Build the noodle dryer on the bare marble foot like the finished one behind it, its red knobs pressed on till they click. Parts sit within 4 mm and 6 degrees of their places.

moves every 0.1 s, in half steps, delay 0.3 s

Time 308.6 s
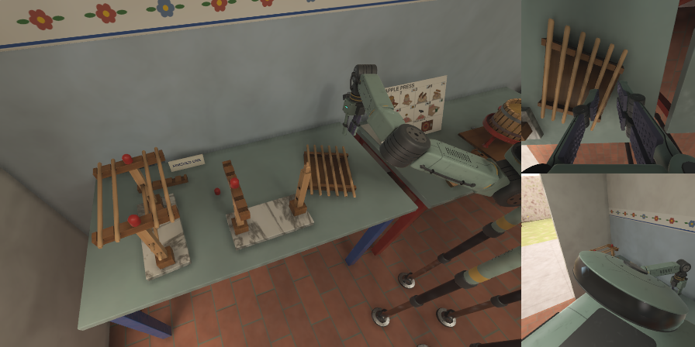C550 R596675457504598482598500521026e597617377

R517570527475528500500e536516585
R508542516487516500500
hold
R499498498501500502500
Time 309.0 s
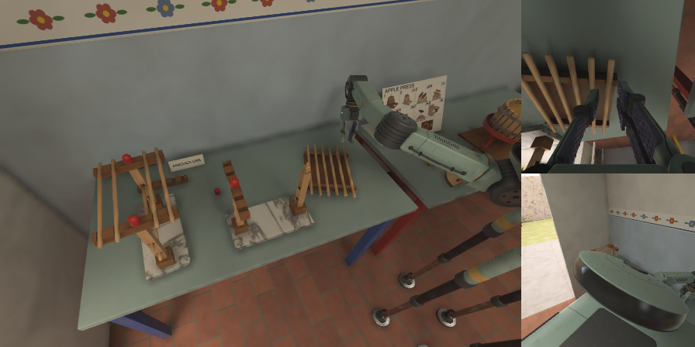C550 R601693464499591459600499495026e605623400

R500498500
R501504502
R500520500
R500538500
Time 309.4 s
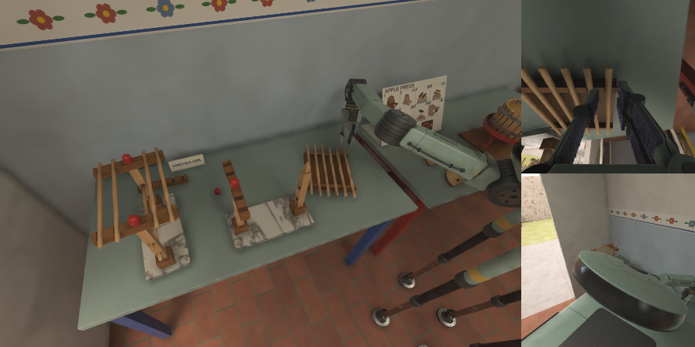C550 R601695465497590457600500493026e606624402

R500546500
R502544499
R502532499
R500524500
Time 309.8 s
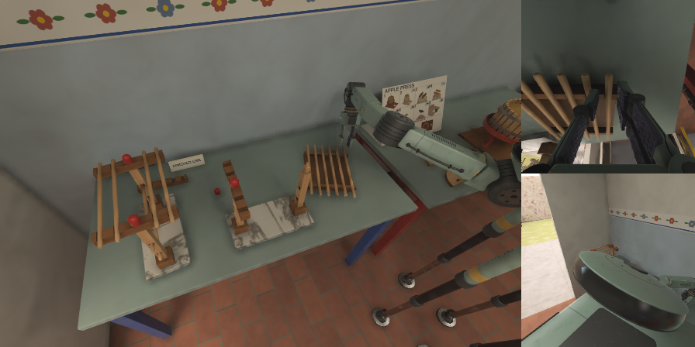C550 R601702465497590457600500493026e605628402

hold
R500504500
R500500500501500502473
hold
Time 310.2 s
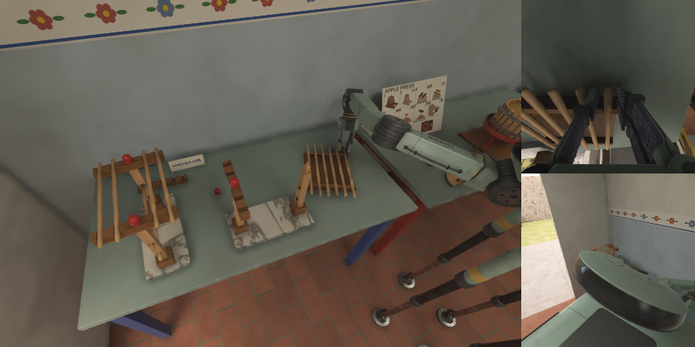C550 R601707465497590457600500494026e605630403

hold
hold
hold
hold
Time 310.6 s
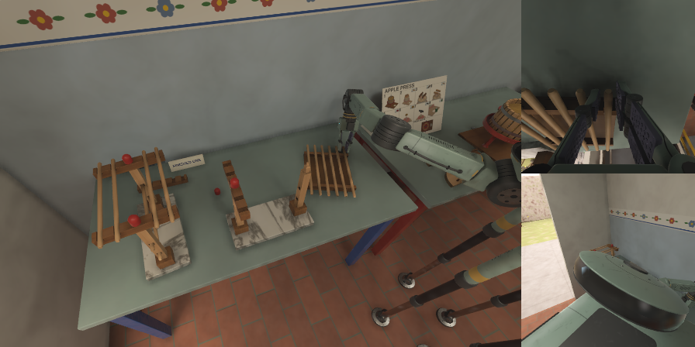C550 R601707465497591458600501493015e605630403

hold
hold
R500496500
R500478500
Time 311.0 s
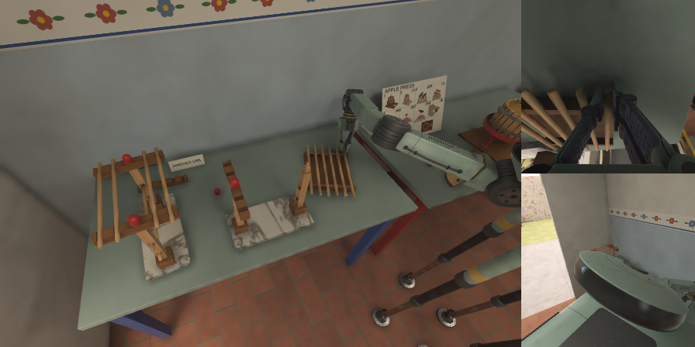C550 R601707465497591458600501494010e605630403

R500456500
R500442500
R500444500
R500464500
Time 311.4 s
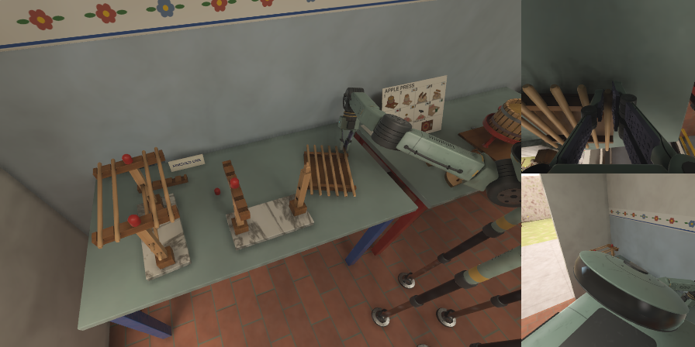C550 R601704465496591458600501493010e605629402

hold
hold
hold
hold
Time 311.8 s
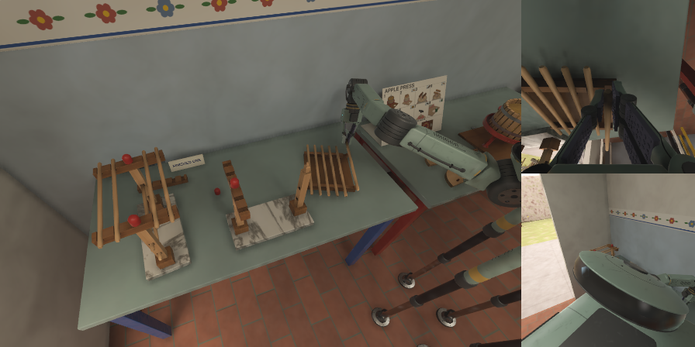C550 R601694465497591458600501494010e606623401

hold
R500502500
hold
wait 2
R504474482500514500500
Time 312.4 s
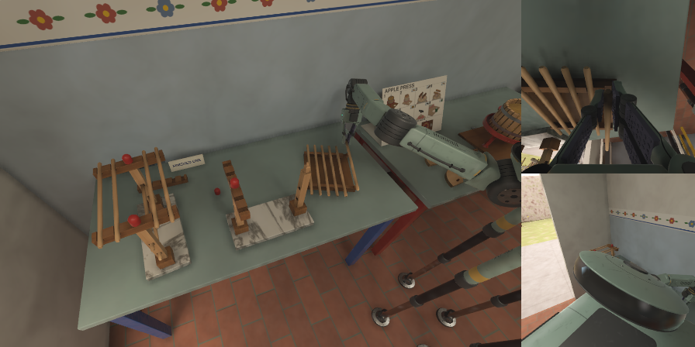C550 R601695465497591458600501494010e606624401

R507446462500528500500
R513428443500536500500
R519428429499542498500
R525438415497546499500
R527450405496546497500
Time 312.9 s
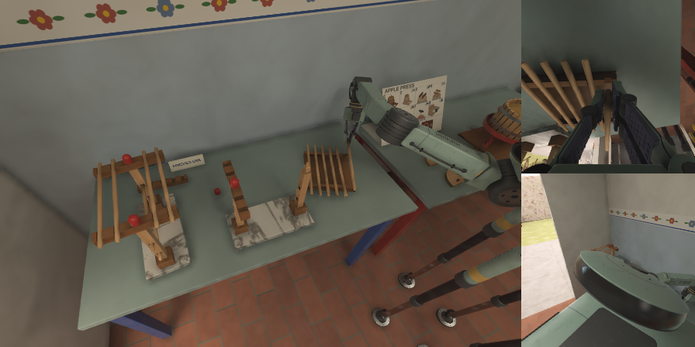C550 R603687459490591459598501480010e603616393

R526468398496548497500
R526482394497548499500
R524500390497550499500
R520516391499550498500
